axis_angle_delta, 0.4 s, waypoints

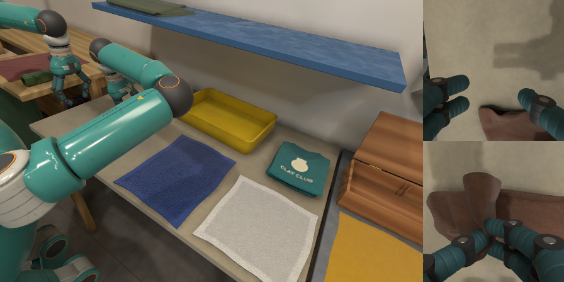R 506 -21 900, 27 -1 -96, -96 0 -27, 0, tips 0 -13 144, 12 -1 145, -12 -1 145. L 405 150 935, 0 -1 -100, 100 1 0, 46, tips 0 32 145, 12 -31 146, -12 -31 147. Base. Camera 71 -613 1342, 68 38 -62, 55 -83 10

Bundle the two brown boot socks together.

right position: -6.4 1.9 -4.5; rotation: 0.02 1.00 0.05 3.9; thumb: 0.0 2.3 -1.2; index: 0.0 -1.6 -0.9; middle: 0.0 -1.8 -1.1
left position: 0.0 0.0 0.0; gripper: 4.6; thumb: 0.0 0.0 0.0; index: 0.0 0.0 0.0; middle: 0.0 0.0 0.0
base: 0.0 0.0 0.0
